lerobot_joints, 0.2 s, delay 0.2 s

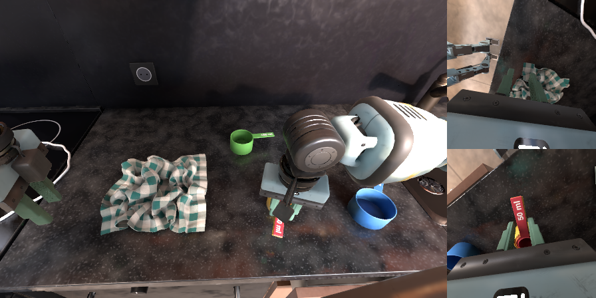R joints 100 50 -82 132 84 -94 109, 359 -188 971, 1 1 -100, 46 89 1, 28. L joints 112 54 -76 122 99 -102 -21, 400 235 1071, 0 0 -100, 100 0 0, 32. Torso joints 459. Base. Head -12 44. Camera 161 -17 1379, 71 -15 -69, -21 -98 0
{"right_j1.pos": 100.0, "right_j2.pos": 50.0, "right_j3.pos": -82.5, "right_j4.pos": 131.7, "right_j5.pos": 84.4, "right_j6.pos": -93.7, "right_j7.pos": 108.6, "right_grip.pos": 25, "left_j1.pos": 111.6, "left_j2.pos": 54.0, "left_j3.pos": -76.4, "left_j4.pos": 121.7, "left_j5.pos": 98.8, "left_j6.pos": -101.9, "left_j7.pos": -21.2, "left_grip.pos": 29, "t1.pos": 458.8, "forward.pos": 0.0, "left.pos": 0.0, "turn_left.pos": 0.0, "pan.pos": -11.9, "tilt.pos": 43.9}

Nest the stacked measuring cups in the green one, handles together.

{"right_j1.pos": 99.1, "right_j2.pos": 49.8, "right_j3.pos": -83.1, "right_j4.pos": 131.5, "right_j5.pos": 83.1, "right_j6.pos": -93.1, "right_j7.pos": 108.7, "right_grip.pos": 27, "left_j1.pos": 111.6, "left_j2.pos": 54.0, "left_j3.pos": -76.4, "left_j4.pos": 121.7, "left_j5.pos": 98.8, "left_j6.pos": -101.9, "left_j7.pos": -21.2, "left_grip.pos": 29, "t1.pos": 458.8, "forward.pos": 0.0, "left.pos": 0.0, "turn_left.pos": 0.0, "pan.pos": -11.9, "tilt.pos": 43.9}
